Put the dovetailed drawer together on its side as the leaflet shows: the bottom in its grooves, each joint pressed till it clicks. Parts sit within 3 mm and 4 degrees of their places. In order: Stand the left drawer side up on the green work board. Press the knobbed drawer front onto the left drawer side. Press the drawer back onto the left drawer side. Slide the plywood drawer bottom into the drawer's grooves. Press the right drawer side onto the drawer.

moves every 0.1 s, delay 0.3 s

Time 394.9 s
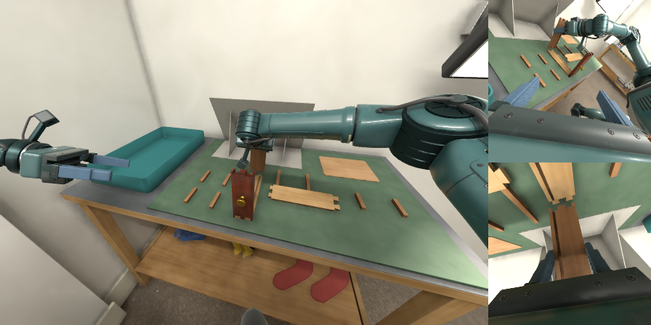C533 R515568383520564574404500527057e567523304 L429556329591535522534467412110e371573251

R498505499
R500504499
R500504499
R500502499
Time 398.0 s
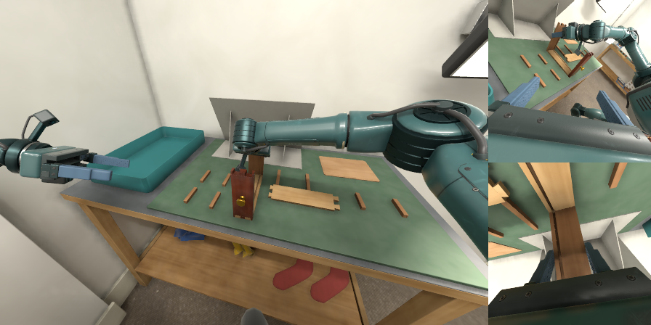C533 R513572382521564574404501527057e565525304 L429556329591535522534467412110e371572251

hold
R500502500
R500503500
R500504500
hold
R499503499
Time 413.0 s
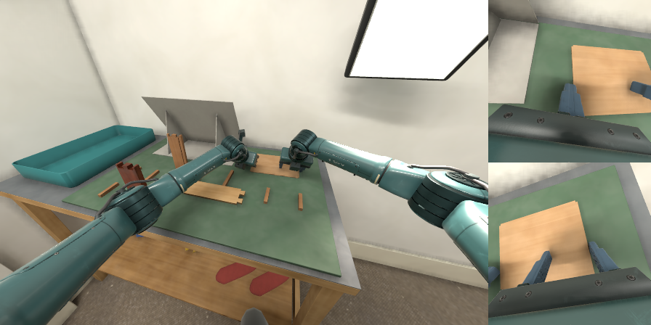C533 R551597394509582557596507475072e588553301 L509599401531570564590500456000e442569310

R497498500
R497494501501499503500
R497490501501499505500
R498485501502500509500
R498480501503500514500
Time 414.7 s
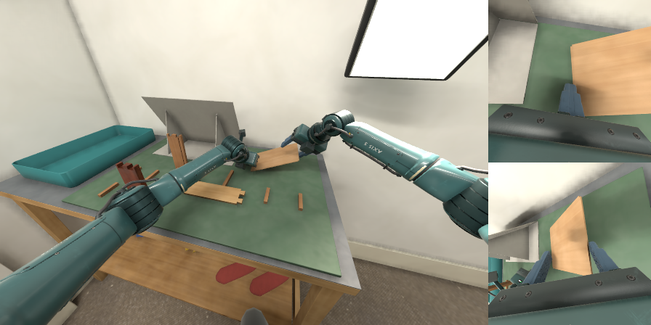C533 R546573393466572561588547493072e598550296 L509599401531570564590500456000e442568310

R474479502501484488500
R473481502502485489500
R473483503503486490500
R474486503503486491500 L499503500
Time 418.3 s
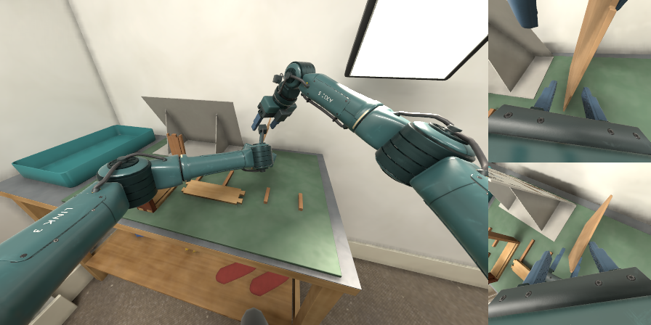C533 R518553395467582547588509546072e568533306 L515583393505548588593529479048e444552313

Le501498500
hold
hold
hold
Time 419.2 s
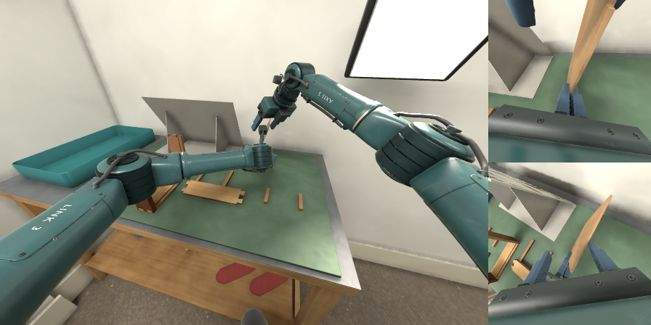C533 R518553395467582547588509546072e570533305 L515584393505549587593529479004e444550313

R539480486 L496483500500502503500
R545490486500499499500 L494481501499504506500
R536498484501493496500 L493480501498506510500
R521501481502487492500 L493481499498509514500
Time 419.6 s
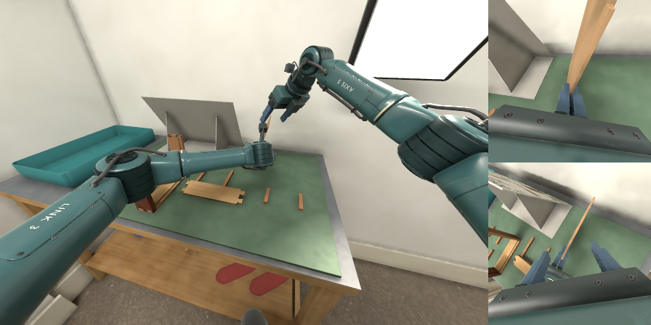C533 R528544391467582547588509546078e577530303 L515582393505549587593529479003e444549314

R510505477502484490500 L492481498498510516500
R506509474502484490500 L492481498497510516500
R504514471501484491500 L492481498497511516500
R502516470501483491500 L492480498498511515500
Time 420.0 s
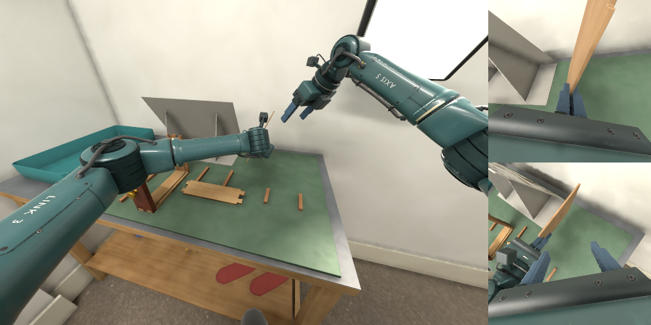C533 R542541383468583546584503555078e590530298 L512574393505551586585542469003e440542314

R500518470501483491500 L491480498498511515500
R498520471501483491500 L491479497497511515500
R496522473501483492500 L491478496497511515500
R496523475501483492500 L491477496498512515500
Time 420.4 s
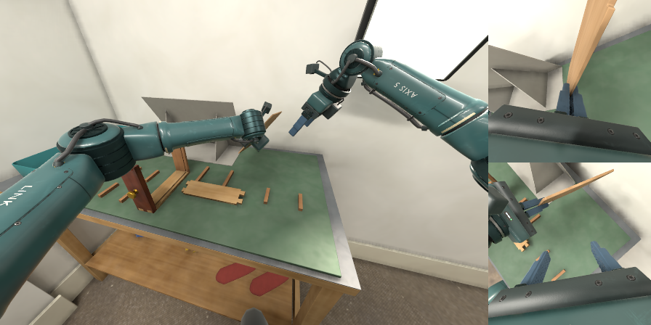C533 R544547371469586540567490573078e599534294 L508565392506556583567559455003e437534313

R496522480501483492500 L491478496498512514500
R495520487501485493500 L491478496498512514500
R495518493500489495500 L490477496498512514500
R496515497500493497500 L490477495498512514500
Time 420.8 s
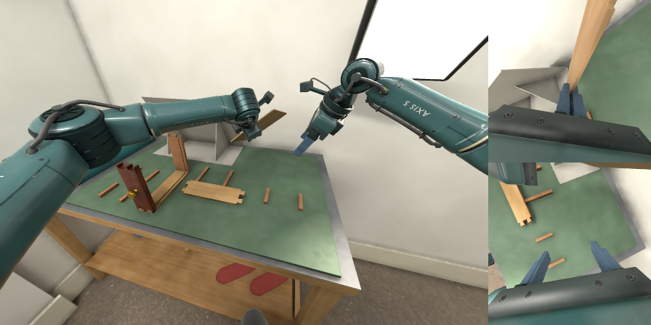C533 R543558359472590534541480589078e606539289 L504555390507561579539571442003e433525311

L490477494498513514500
R499502500500499500500 L490477495498513514500
L490477495498513514500
L491477494498513514500
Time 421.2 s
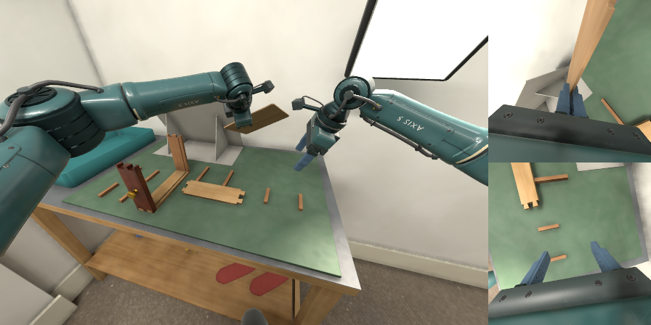C533 R541565356473591530526477594078e606541290 L500545388508565576512575435003e430519308

L490478494498513514500
L490478495498514513500
L490478495498514513500
L491478494498514513500
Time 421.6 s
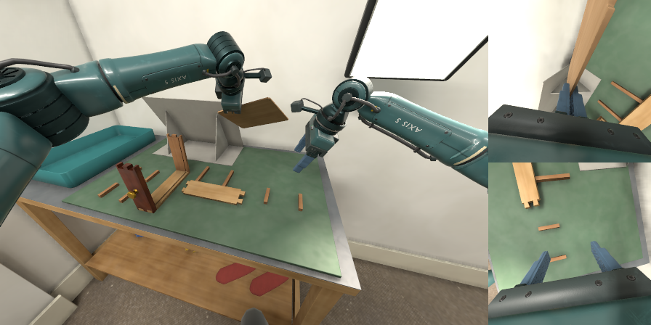C533 R541565356473591530526477594078e606541290 L496536386509568573487573433003e429515306

R500500500 L491480494498514513500
L491480495499514512500
L491481495499514512500
L491481494498515512500
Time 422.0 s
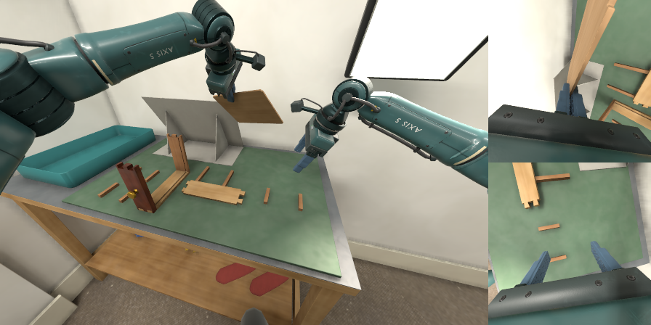C533 R541565356473591530526477594078e606541290 L492527384510572569459566437003e428510304

L492482494498515512500
L492483495499515512500
L492484495499515512500
L492484495498515511500
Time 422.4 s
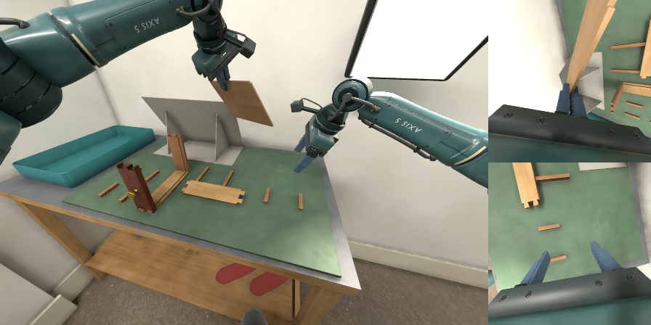C533 R541565356473591530526477594078e606541290 L488518381511576565434554447003e428507302

L493486494498515511500
L494488495499515511500
L494488496499516511500
L494489496499516510500
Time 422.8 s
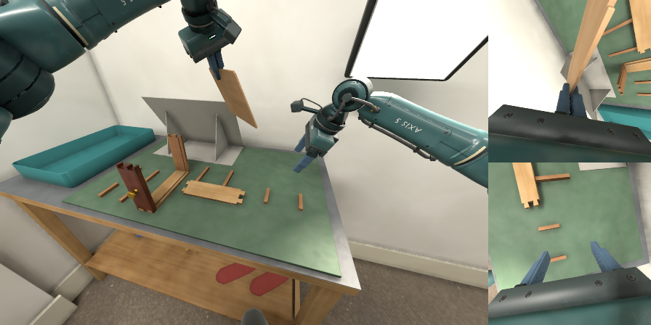C533 R541565356473591530526477594078e606541290 L484511379511579560416540464003e429503300

L495491496499516510500
L495492496499516510500
L496494496499516510500
L496495496499516510500
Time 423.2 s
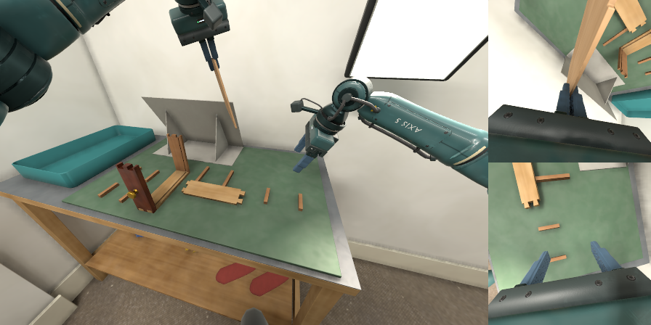C533 R541565356473591530526477594078e606541290 L481506377513582556403523488003e432500299

L497496497499516510500
L498498498499515508500
L498501498499511506500
L497504499499506504500
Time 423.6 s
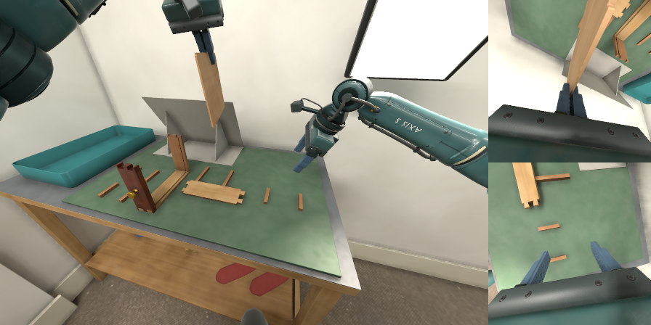C533 R541565356473591530526477594078e606541290 L479503375513585551401508512003e434499298

L498503499500503502500
hold
hold
hold
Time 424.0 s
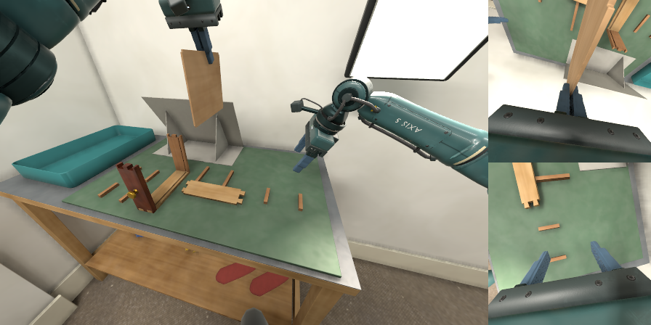C533 R541565356473591530526477594078e606541290 L478503375513586548403500525003e435499298

B500501500
B500504500
B499509500
B498514500
B498519500
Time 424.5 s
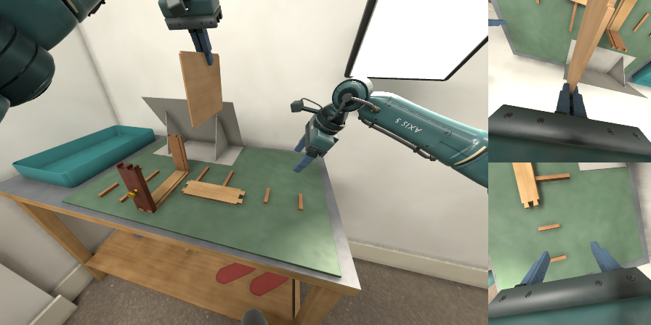C533 R541565356473591530526477594078e606541290 L478504375513586549404500526003e434499298

B498522500
B498526500
B497529500
B496532500
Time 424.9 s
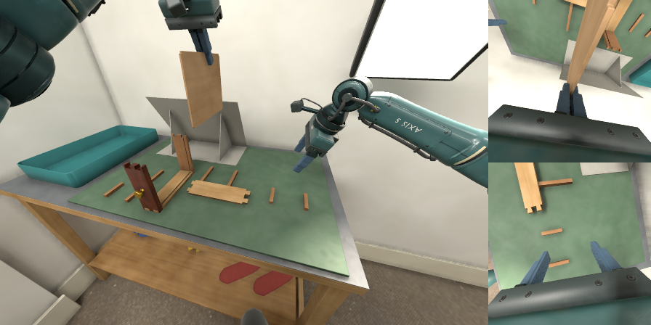C533 R541565356473591530526477594078e606541290 L478504375513586549404500526003e434499299

B496534500
B497536500
B497537500
B496537500
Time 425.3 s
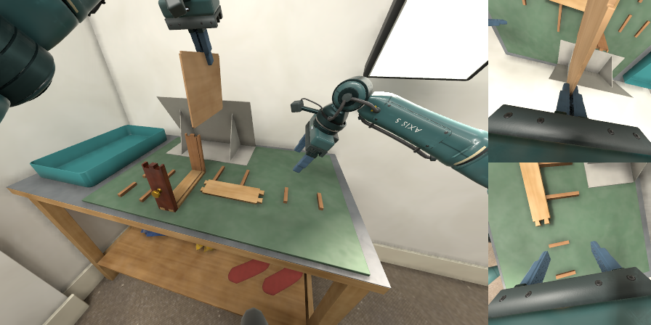C533 R541565356473591530526477594078e606541290 L478504375513586549404500526003e434499298

B496537500
B496536500
B497535500
B497533500
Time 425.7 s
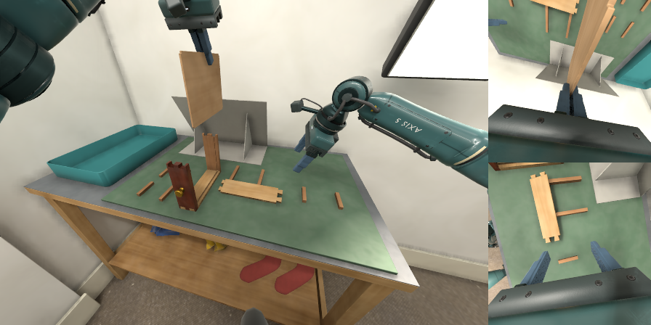C533 R541565356473591530526477594078e606541290 L478504375513586549404500526003e434499298

B497530500
B497527500
B497524500
B498520500
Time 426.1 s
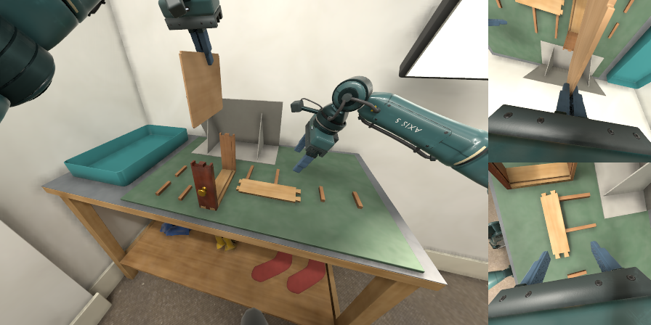C533 R541565356473591530526477594078e606541290 L478504375513586549404500526003e434499298

B498516500
B499512500
B499507500
hold
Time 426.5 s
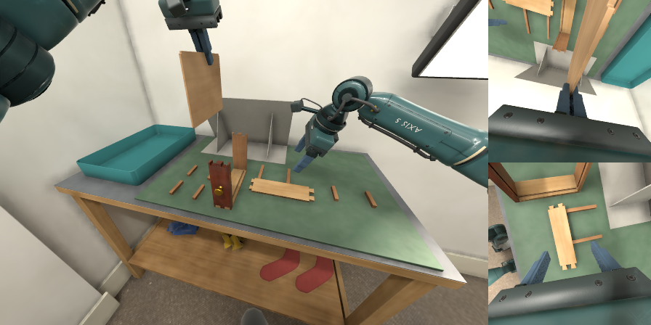C533 R541565356473591530526477594078e605541290 L478504375513586549404500526003e433499298

hold
hold
hold
L508496499
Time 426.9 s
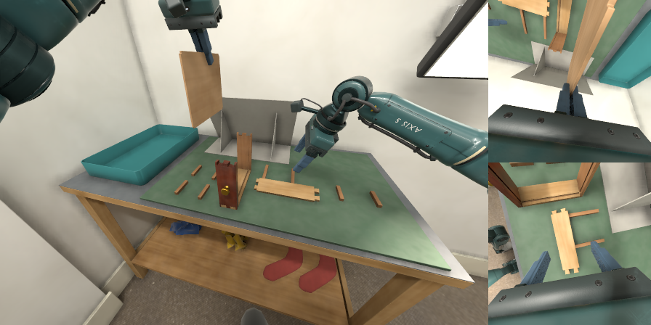C533 R541565356473591530526477594078e606541290 L478504375513586549404500526003e434499299

L519495499
L532503499
L538515499
L539524499
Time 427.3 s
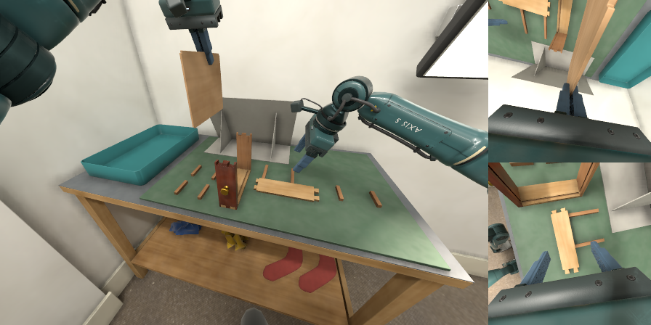C533 R541565356473591530526477594078e606541290 L481503374513586549404500526003e438499298

L534527499
L523524499
L512519499
L505511500
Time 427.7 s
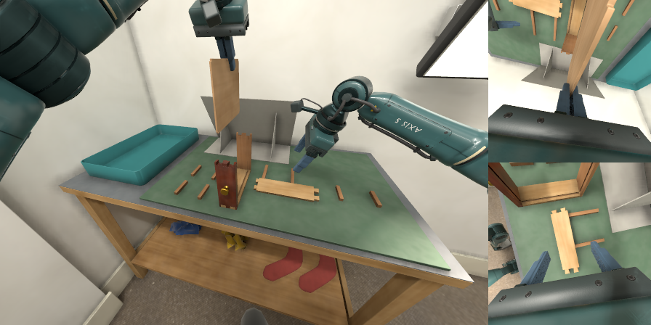C533 R541565356473591530526477594078e606541290 L495509374513586549403500526003e444500300

L501503500
hold
hold
hold
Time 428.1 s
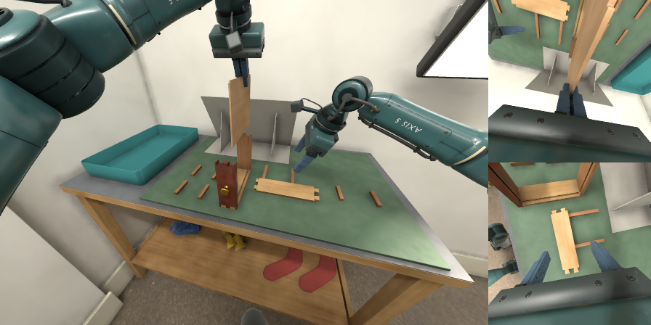C533 R541565356473591530526477594078e606541290 L501517374513586549404500526003e444504302

L500505498
L499510497502500500500
L499512496
L499512496502500499500
L500512496502500499500
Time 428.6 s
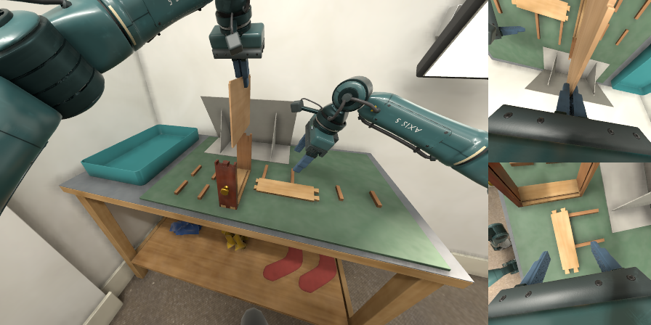C533 R541565356473591530526477594078e606541290 L501518373513586549404500526003e443504302

L499512496502500499500
L499510497
L500508499
L500507500
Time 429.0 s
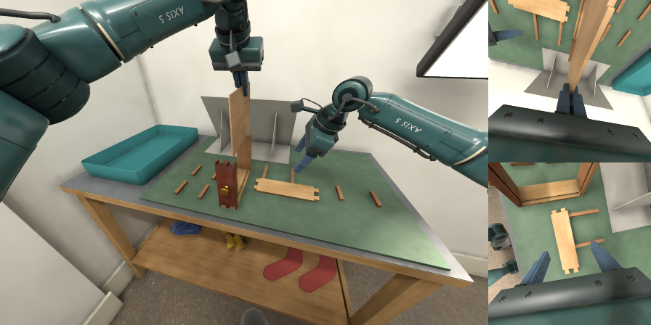C533 R541565356473591530526477594078e606541290 L501523371514584552404500526003e436506303

L500506500
L500505500
L500504500
L500503499
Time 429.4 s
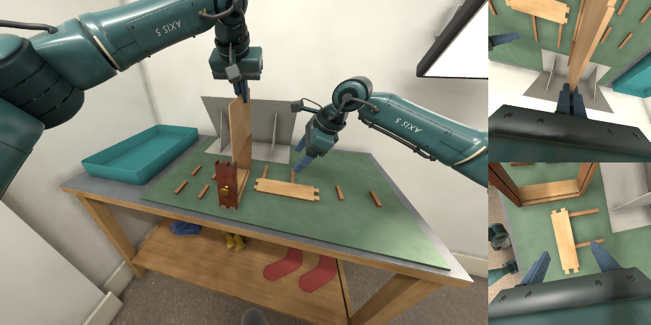C533 R541565356473591530526477594078e606541290 L501527371514584553404500526003e433508304

hold
L500502500499500501500
L500504502497500501500
L501506503497500501500
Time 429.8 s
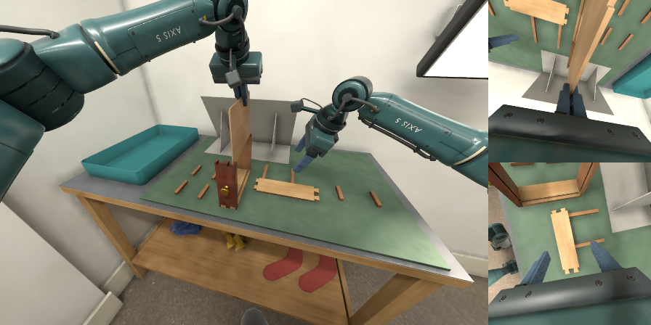C533 R541565356473591530526477594078e606541290 L501529371514584553404500526003e433509304

L501506502497500501500
L500503501
hold
hold
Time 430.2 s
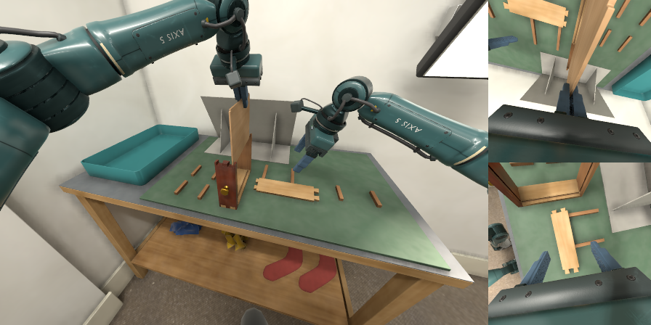C533 R541565356473591530526477594078e606541290 L501531371513586550404500526003e435510305

hold
L500506500
L501513501499500500500
L500520501
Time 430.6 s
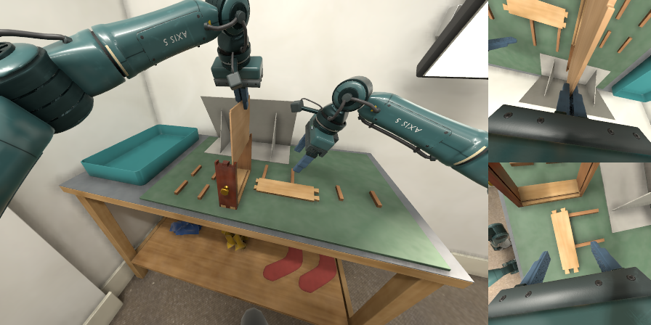C533 R541565356473591530526477594078e606541290 L501531372513586549403500526003e435510305

L500524501
L500527500
L500528500
L500530500
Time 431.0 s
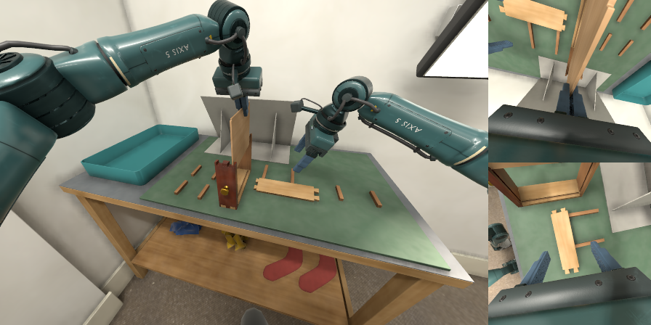C533 R541565356473591530526477594078e606541290 L501539372513587548403500526003e433513306

L500530500
L500529500
L500530500
L500526500
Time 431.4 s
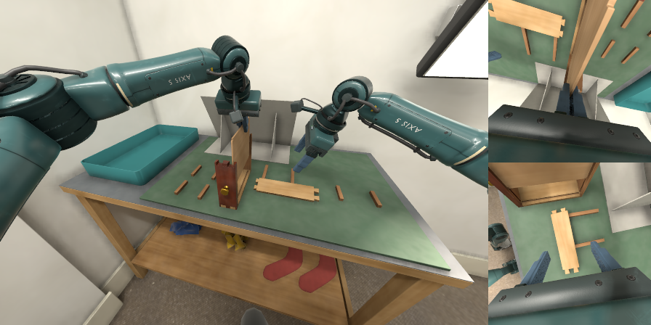C533 R541565356473591530526477594078e606541290 L501552372513587548404500526003e430519308

L500520500
L500515500
L500511500
L500509500
